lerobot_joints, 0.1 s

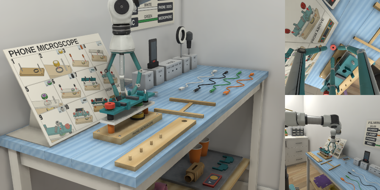R joints 98 28 -115 72 -78 70 41, 622 -110 77, 0 0 -100, -100 0 0, 44, tips 0 -28 199, 25 14 200, -24 14 199. Torso joints 340. Base. Camera -41 847 412, 50 -82 -28, -85 -52 -3
{"j1.pos": 97.8, "j2.pos": 27.6, "j3.pos": -115.4, "j4.pos": 71.6, "j5.pos": -77.8, "j6.pos": 69.9, "j7.pos": 40.8, "grip.pos": 25, "thumb_x.pos": 0.0, "thumb_y.pos": -28.3, "thumb_z.pos": 199.2, "index_x.pos": 24.5, "index_y.pos": 13.9, "index_z.pos": 199.7, "middle_x.pos": -24.2, "middle_y.pos": 14.2, "middle_z.pos": 199.5, "t1.pos": 339.9, "forward.pos": 0.0, "left.pos": 0.0, "turn_left.pos": 0.0}

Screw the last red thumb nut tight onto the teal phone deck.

{"j1.pos": 97.4, "j2.pos": 27.4, "j3.pos": -115.5, "j4.pos": 71.4, "j5.pos": -77.9, "j6.pos": 69.6, "j7.pos": 40.7, "grip.pos": 25, "thumb_x.pos": 0.0, "thumb_y.pos": -28.0, "thumb_z.pos": 199.3, "index_x.pos": 24.4, "index_y.pos": 13.7, "index_z.pos": 199.4, "middle_x.pos": -24.6, "middle_y.pos": 13.7, "middle_z.pos": 199.4, "t1.pos": 339.9, "forward.pos": 0.0, "left.pos": 0.0, "turn_left.pos": 0.0}
